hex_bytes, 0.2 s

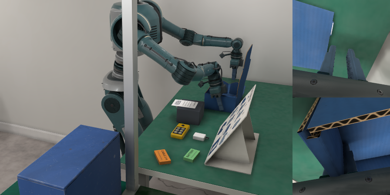R 383 730 1616, 29 95 -12, 40 0 92, 9. L 537 712 2021, 0 100 0, 39 0 92, 22. Base. Camera 753, 0 39 92, 100 0 0

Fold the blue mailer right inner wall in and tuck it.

800800800800800800F008027FE7F8800800800CBE800800800
